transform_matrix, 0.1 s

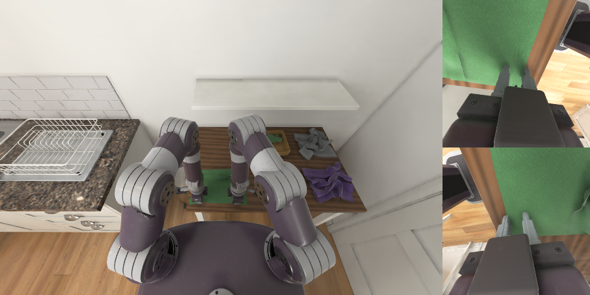R 319 -76 13, 1 0 -100, 100 1 1, 28. L 324 112 13, -1 0 -100, -100 1 1, 28. Base. Head 0 52. Camera 17 0 840, 61 0 -79, 0 -100 0
right matrix: -0.009 1.000 0.006 0.319 1.000 0.009 0.001 -0.076 0.001 0.006 -1.000 0.013; gripper: 0.028
left matrix: -0.006 -1.000 -0.006 0.324 -1.000 0.006 0.001 0.112 -0.001 0.006 -1.000 0.013; gripper: 0.028
base: 0.000 0.000 0.000
head: 0.001 0.908

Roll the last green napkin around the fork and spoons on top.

right matrix: -0.009 1.000 0.005 0.321 1.000 0.009 0.009 -0.076 0.009 0.005 -1.000 0.012; gripper: 0.024
left matrix: -0.006 -1.000 -0.006 0.326 -1.000 0.006 0.002 0.112 -0.002 0.006 -1.000 0.011; gripper: 0.024
